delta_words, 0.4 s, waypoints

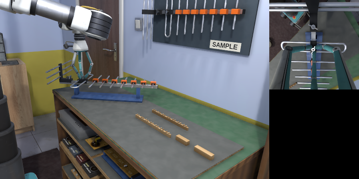R -289 328 1200, 2 100 -2, 59 1 80, 14, tips 0 -15 198, 9 5 198, -13 7 198. Base. Camera 453, 1 32 95, 100 -2 0

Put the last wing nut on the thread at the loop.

R right 0 open 19t500489500i508505500m488503501 B500500500
